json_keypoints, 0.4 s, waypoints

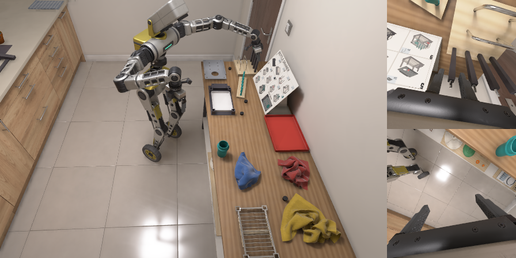R 420 -371 282, 0 0 -100, 97 -23 0, 110. L 590 529 157, 28 20 -94, -58 82 0, 36. Base. Camera 1000 -1190 1238, -32 57 -76, 85 52 3
{"right": {"points": [420.1, -370.5, 402.3, 356.6, -356.1, 282.3, 483.2, -385.5, 282.2]}, "left": {"points": [556.1, 505.3, 269.3, 573.5, 552.0, 156.8, 605.7, 506.8, 156.6]}, "base": [0.0, 0.0, 0.000]}

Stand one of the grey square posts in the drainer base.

{"right": {"points": [420.2, -370.5, 402.4, 356.7, -356.0, 282.5, 483.4, -385.5, 282.3]}, "left": {"points": [558.7, 507.7, 259.0, 576.0, 553.9, 146.2, 608.0, 508.5, 146.2]}}
